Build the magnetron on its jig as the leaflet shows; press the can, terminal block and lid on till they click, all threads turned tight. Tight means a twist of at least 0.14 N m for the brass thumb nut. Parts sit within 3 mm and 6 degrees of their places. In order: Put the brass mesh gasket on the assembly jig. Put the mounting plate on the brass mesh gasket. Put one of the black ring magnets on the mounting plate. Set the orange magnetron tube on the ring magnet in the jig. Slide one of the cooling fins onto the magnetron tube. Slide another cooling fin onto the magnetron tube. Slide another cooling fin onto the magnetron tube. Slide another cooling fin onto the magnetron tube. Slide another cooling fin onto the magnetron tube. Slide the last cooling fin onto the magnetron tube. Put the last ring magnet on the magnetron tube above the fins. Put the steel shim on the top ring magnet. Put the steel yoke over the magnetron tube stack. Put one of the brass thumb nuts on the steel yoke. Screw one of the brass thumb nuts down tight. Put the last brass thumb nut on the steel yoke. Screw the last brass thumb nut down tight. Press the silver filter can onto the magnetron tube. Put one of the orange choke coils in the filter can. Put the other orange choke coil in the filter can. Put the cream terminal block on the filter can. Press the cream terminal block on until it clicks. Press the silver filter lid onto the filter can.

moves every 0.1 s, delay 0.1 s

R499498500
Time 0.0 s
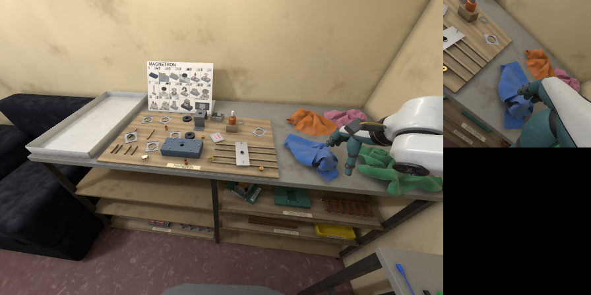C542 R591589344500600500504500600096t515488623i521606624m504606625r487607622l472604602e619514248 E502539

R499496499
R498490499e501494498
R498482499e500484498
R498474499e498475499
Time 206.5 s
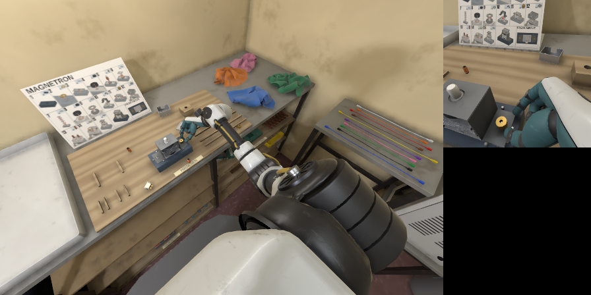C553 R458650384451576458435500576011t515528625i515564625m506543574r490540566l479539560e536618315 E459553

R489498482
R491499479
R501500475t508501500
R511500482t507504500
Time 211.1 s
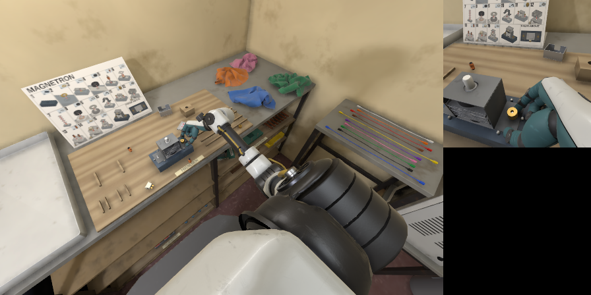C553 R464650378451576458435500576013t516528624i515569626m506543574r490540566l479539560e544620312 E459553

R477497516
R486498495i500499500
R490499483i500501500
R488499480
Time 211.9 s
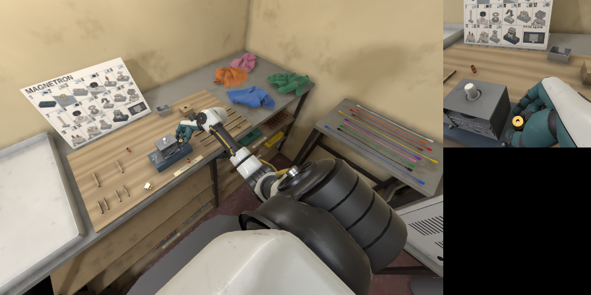C553 R457650375451577458435500576011t516528624i515565625m506543574r490540566l479539560e540622309 E459553

R519499507
R519499506
R502499516t499500500i500494499
R482498526t499500500i500492499
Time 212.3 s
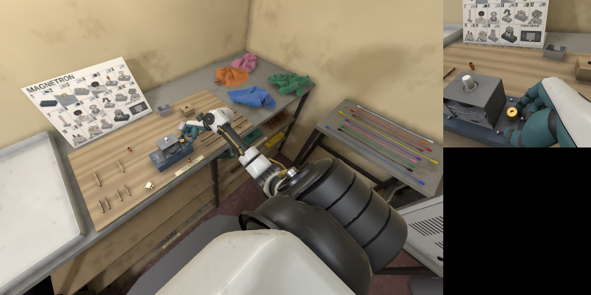C553 R464650378451576458435500576012t516528625i515568626m506543574r490540566l479539560e544620312 E459553

R477497515i500497499
R486498495i500499500
R490499484i500501500
R488499481
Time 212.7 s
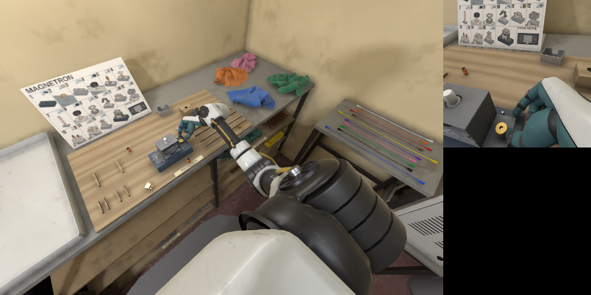C553 R457650382451577458435500576010t511529624i515564625m506543574r490540566l479539560e536619313 E459553

R495500476t507499501
R505502473t511499501
R512501487t511501501
R517499503t501500500
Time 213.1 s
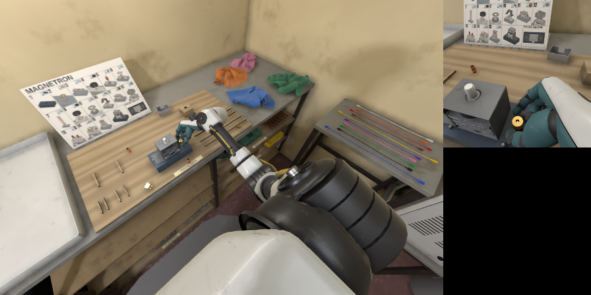C553 R457650375451577458435500576011t516528624i515565625m506543574r490540566l479539560e540622309 E459553

R519499507t498500500
R519500506
R502499516i500494499
R482498526t499500500i500492499
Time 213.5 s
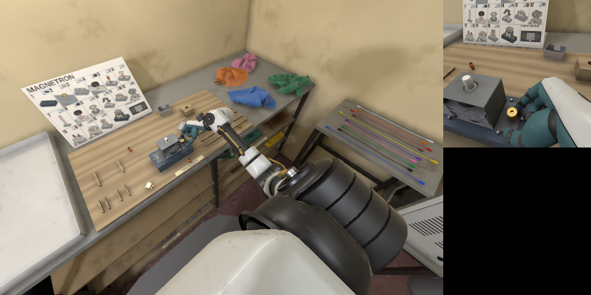C553 R464650378451576458435500576013t516528625i515568626m506543574r490540566l479539560e544620312 E459553

R477497515i500497500
R486498495i500499500
R490499484i500501500
R489499481t503500500
